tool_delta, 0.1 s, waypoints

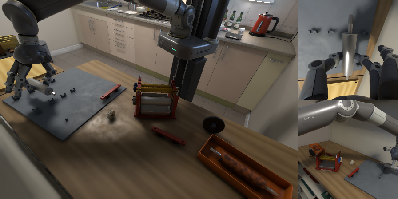R -469 390 527, -10 98 -19, -47 -22 -86, 31, tips 0 -27 175, 30 95 175, 0 27 178, -30 97 176. Base. Camera 480, 4 65 76, 100 -7 0

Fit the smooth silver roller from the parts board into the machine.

R544490436500500500485t500528488i500500500m500457479r500500500 B501500500
